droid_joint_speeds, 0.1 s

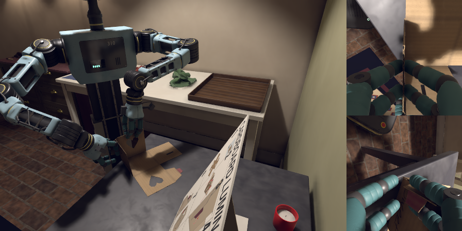R joints 61 41 -77 82 107 -75 -86, 457 -109 56, -28 54 -80, -37 70 61, 13, tips 19 -15 131, 19 14 131, -19 13 131, -19 -14 131. L joints 87 23 -99 101 86 -68 -98, 434 -14 105, 4 -21 -98, 100 9 2, 0, tips 18 5 130, 19 -6 130, -19 -7 130, -19 5 131. Torso joints 859. Base. Camera 1143 -197 567, -78 41 -47, 48 88 -3

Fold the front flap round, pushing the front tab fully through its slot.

[0.11, -0.42, -0.03, -0.56, -0.01, -0.41, -0.58, 0.89, 0.000, 0.000, 0.000, 0.000, 0.000, 0.000, 0.000, 0.000, 0.000, 0.000, 0.000, 0.000, 0.05, -0.04, -0.05, 0.07, -0.13, -0.03, 0.13, 1.00, 0.000, 0.000, 0.000, 0.000, 0.000, 0.000, 0.000, 0.000, 0.000, 0.000, 0.000, 0.000, 0.000, 0.000, 0.000, 0.00]
